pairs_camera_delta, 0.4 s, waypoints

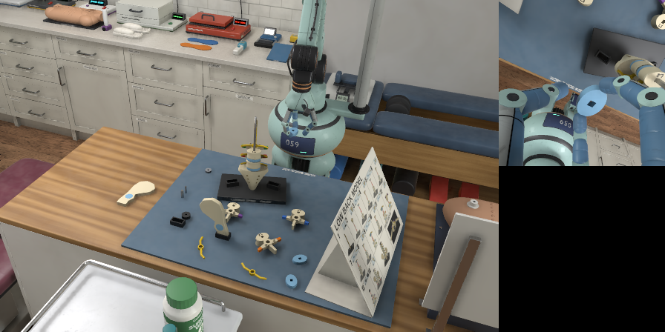R 157 -118 1558, -3 82 57, -93 -24 29, 44, tips 0 -26 145, 29 14 146, -29 13 146. Base. Camera 1054, 3 -82 -57

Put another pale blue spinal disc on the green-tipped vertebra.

position x=-53 y=-33 z=-38 rotation rx=-1.2 ry=+28.3 rz=+19.9 grip=-15 thumb thumb_x=+0 thumb_y=+0 thumb_z=+0 index index_x=-7 index_y=-2 index_z=-2 middle middle_x=+8 middle_y=-1 middle_z=-2 | base forward=+0 left=+0 turn_left=+0.0
